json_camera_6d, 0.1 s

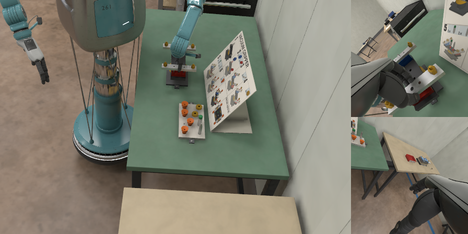R -524 -176 1554, -8 69 72, 58 62 -53, 96, tips 15 -12 123, 21 106 124, 4 106 125. L 19 -240 1906, -6 69 72, 2 72 -69, 25, tips 15 -26 124, 21 -66 126, 4 -67 125. Base. Camera 2198, 8 -69 -72
{"right": {"position": [-0.524, -0.176, 1.554], "rotation": [0.810, -0.379, 0.448, 0.581, 0.621, -0.526], "gripper": 0.096, "thumb": [0.015, -0.012, 0.123], "index": [0.021, 0.106, 0.124], "middle": [0.004, 0.106, 0.125]}, "left": {"position": [0.019, -0.240, 1.906], "rotation": [0.998, 0.025, 0.057, 0.021, 0.723, -0.691], "gripper": 0.025, "thumb": [0.015, -0.026, 0.124], "index": [0.021, -0.066, 0.126], "middle": [0.004, -0.067, 0.125]}, "base": [0.000, 0.000, 0.000]}

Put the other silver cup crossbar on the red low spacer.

{"right": {"position": [-0.524, -0.177, 1.554], "rotation": [0.810, -0.379, 0.448, 0.581, 0.621, -0.526], "gripper": 0.096, "thumb": [0.015, -0.012, 0.123], "index": [0.021, 0.106, 0.124], "middle": [0.004, 0.106, 0.125]}, "left": {"position": [0.018, -0.232, 1.914], "rotation": [0.998, 0.024, 0.062, 0.025, 0.724, -0.689], "gripper": 0.010, "thumb": [0.016, -0.040, 0.120], "index": [0.021, -0.057, 0.123], "middle": [0.004, -0.063, 0.124]}, "base": [0.000, 0.000, 0.000]}
